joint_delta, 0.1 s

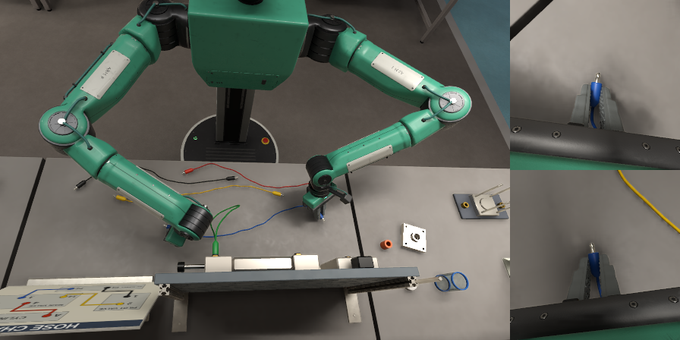R joints 86 29 -103 89 -97 100 -8, 593 -210 29, -16 -40 -90, -93 37 0, 13. L joints 100 48 -124 121 -123 74 -62, 542 278 26, 34 25 -90, 59 -81 0, 13. Torso joints 587. Base. Camera 828 -72 939, -44 13 -89, 3 99 13

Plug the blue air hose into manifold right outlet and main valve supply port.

R535543477582505514470487 L520494511519520511486487 T503 B500500500
